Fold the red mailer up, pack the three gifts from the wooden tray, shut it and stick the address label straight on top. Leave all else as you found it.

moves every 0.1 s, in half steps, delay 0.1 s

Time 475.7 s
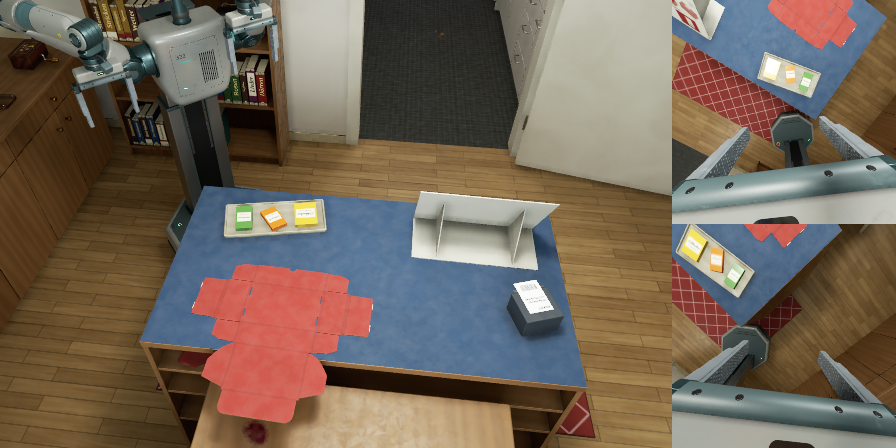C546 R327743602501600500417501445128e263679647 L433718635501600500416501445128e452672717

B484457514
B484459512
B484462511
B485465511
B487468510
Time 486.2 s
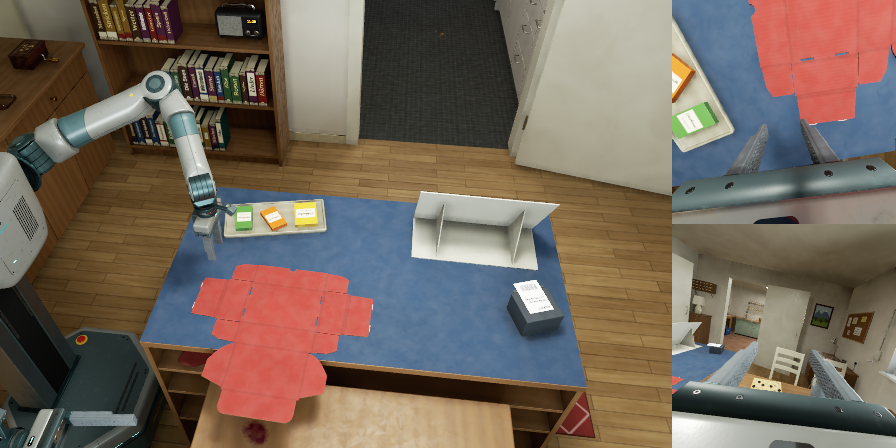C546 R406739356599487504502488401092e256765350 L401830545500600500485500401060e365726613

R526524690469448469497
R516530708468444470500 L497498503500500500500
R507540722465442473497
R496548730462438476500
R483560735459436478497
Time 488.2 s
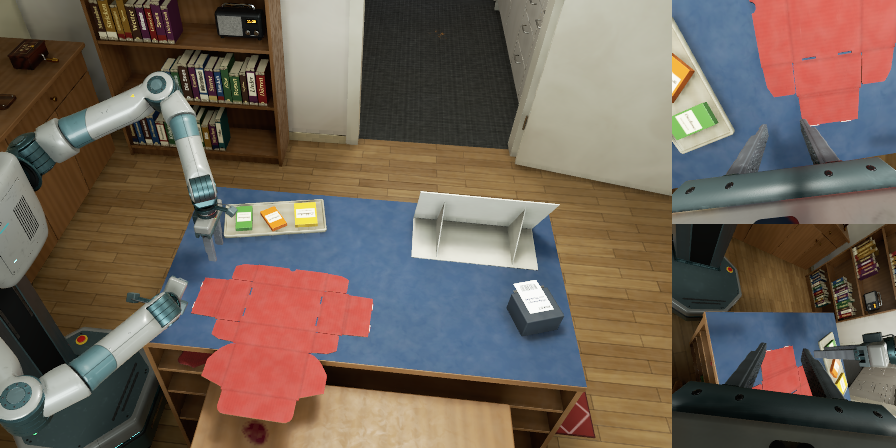C546 R382819493484573566538442572065e334766386 L401830545500600500485500401060e365726613

R537554458410476468500
R546528455418484468500
R544508460434490472500
R531496472458494480500
R514496486479498490497
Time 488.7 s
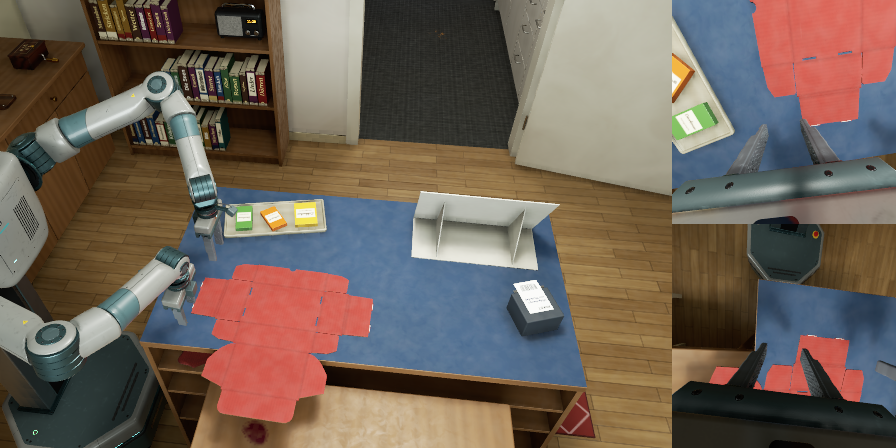C546 R389831485496599509517492598062e349748407 L401830545500600500485500401060e365726613

R503496494493500496497
hold
R497498500
hold
hold
hold
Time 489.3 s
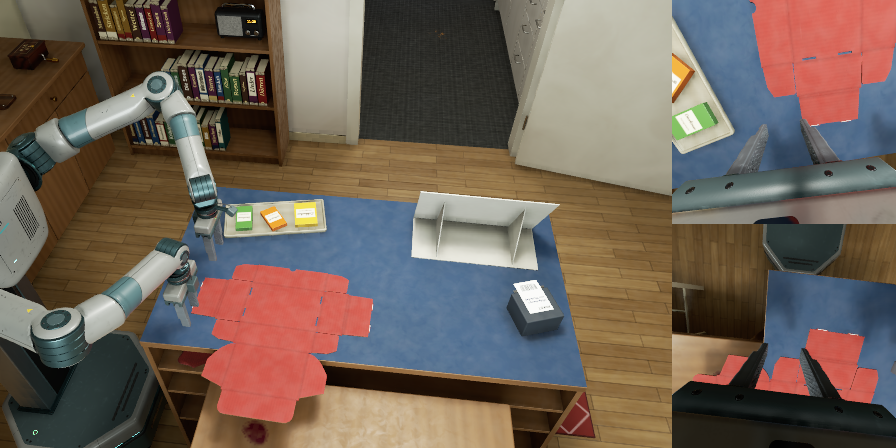C546 R392830484500600500516500599059e351745411 L401830545500600500485500401060e365726613

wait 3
R494498500 L496496499
hold
hold
L497498500
hold
hold
R500520506 L501522501
R504544513 L504544504e514544497
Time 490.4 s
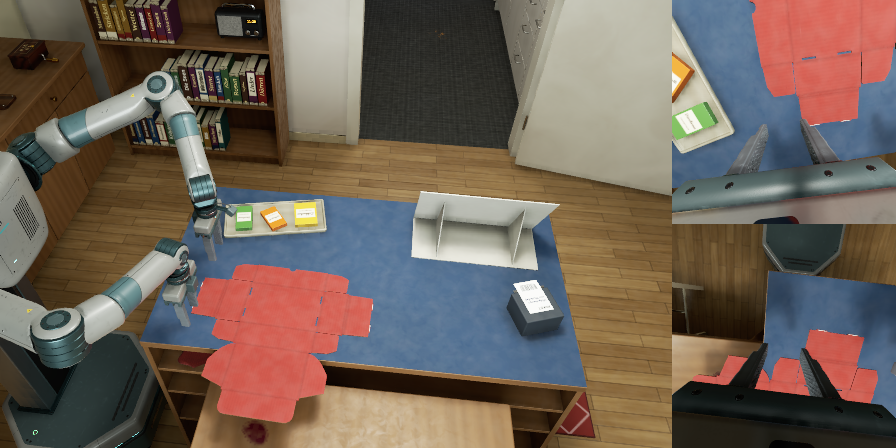C546 R391830484500600500516500599059e351746411 L401830545500600500485500401060e365726613

R507568516 L506568506e518570502
R508578514 L508578506500502500500
R504578510 L504578504
R500572506 L501570501
R499558501 L497556500
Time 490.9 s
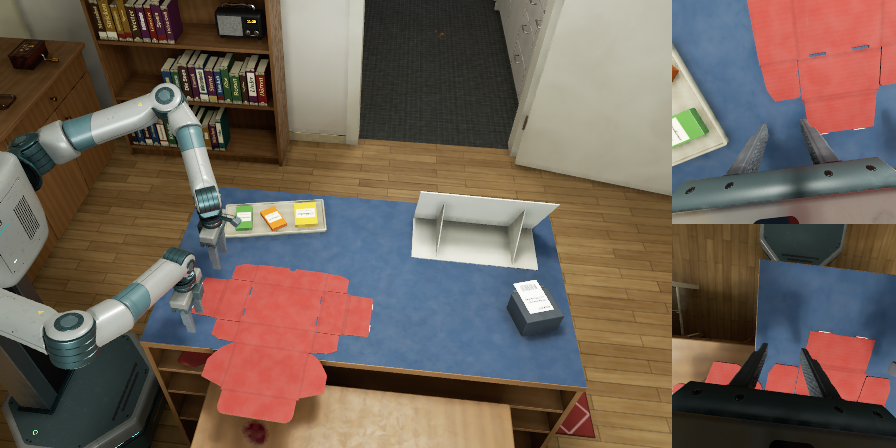C546 R393844486500600500516500599059e353754414 L403844546499600500484500401060e368737613

R497544500 L497544500
R499526499 L497526500
L499512499
hold
hold
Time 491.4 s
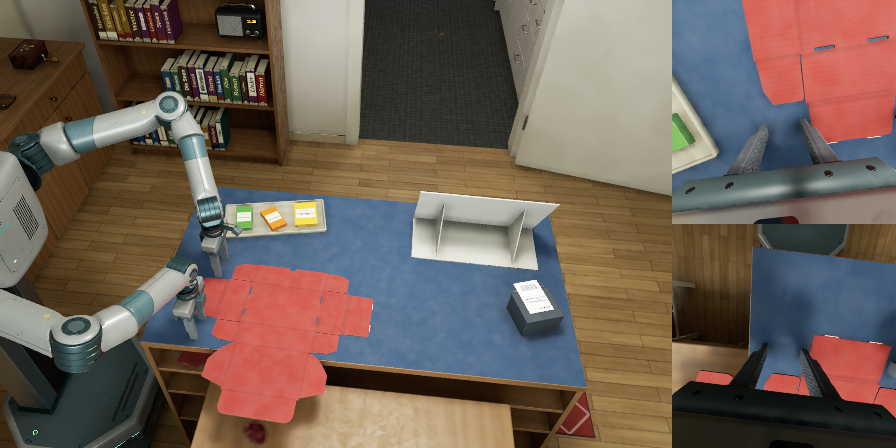C546 R393852487500600500516500599059e354759415 L402852546500600500484500401060e369742612

R499502504 L497500494
R499498507 L496498490
R500498511 L496496487
R498498510 L495496486
R496498501500498500500 L486496486500496500500
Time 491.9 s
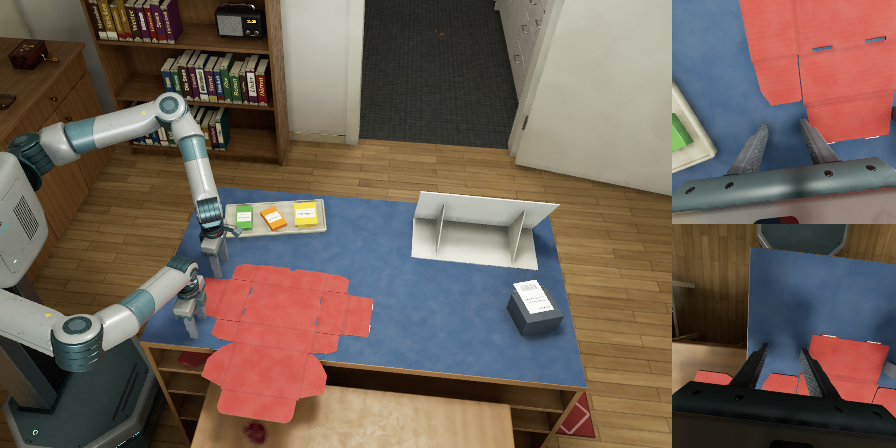C546 R393852488500600500516500599059e354759416 L402852544500600500484500401060e369742611

R492498489500494500500 L478496483500494500500
R488498476500488500500e492492480 L464496474500488500500
R485498464500484500500 L454496464500486500500e506490477
R483498460500482500500 L448496458500482500500e507490473
R485498459500480500500 L447496457500482500500e509490466
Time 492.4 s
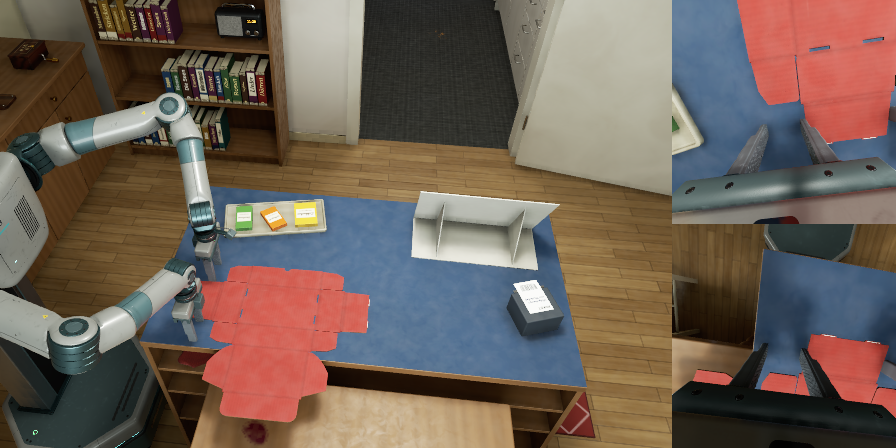C546 R391852484500600500509500600059e353758414 L396852540500600500491500400059e370741609

R488498459500480500500 L448498456499480499500e509494466
R489498460500480500500 L450498457497480500500
R489498460500480500500 L451498456499480501500
R491498462500480500500 L451498456499482501500
R491498462500480500500 L452498454499482501500
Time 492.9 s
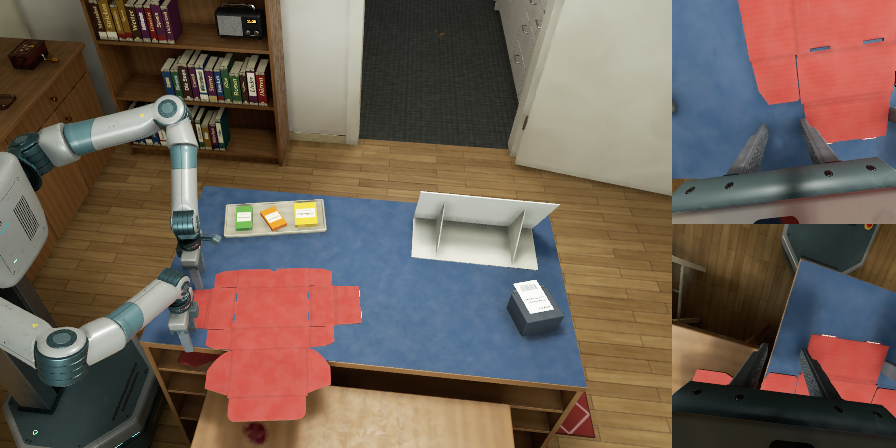C546 R389852475500600500494500600059e349757406 L386852532500600500506500400059e371739603

R492498463500482500500 L452498454499482501500
R493498465500482500500 L455496454499482501500
R495498466500480500500 L455498454500482500500
R496498465503480500500 L458498454499480499500e508498453
R498498466503480500500 L460498453499480499500
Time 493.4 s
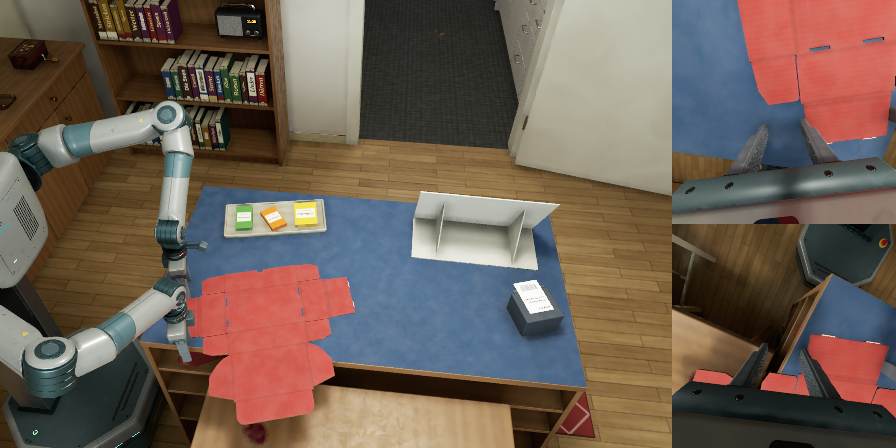C546 R388852467500600499480501598059e345756400 L377852522500600501520501402059e373738594

R498498466501480499500 L461498454497480500500
R498498469500480500500 L461498454499482501500
R499498470500480500500 L464498454499482501500
R500498472500480500500 L464498454499482501500
R503498472500482500500 L467498454499482499500
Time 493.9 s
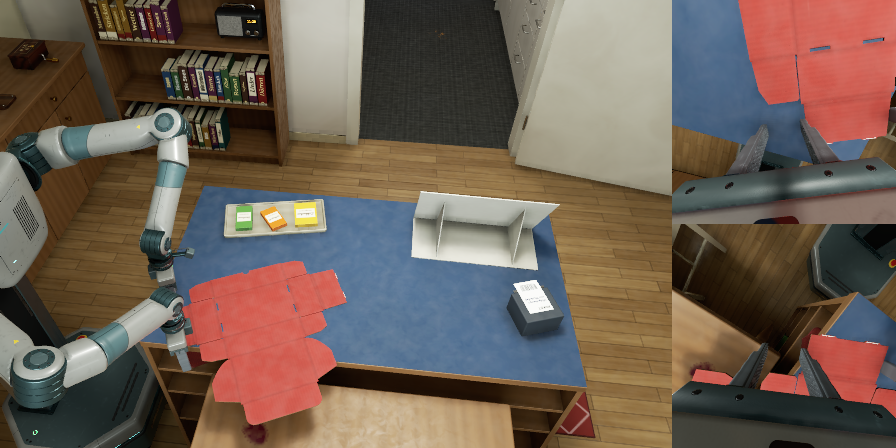C546 R388852459500600500466500594059e342756394 L369852513500600501534501406059e374738584

R502498473500482500500 L468498453499482499500
R503500475500480500500 L468496453499482499500e501502449
R503500475500480500500 L471498453499480501500e501502455
R505500476500480500500 L472498454499480501500
R505500476500480500500 L475498454497480500500
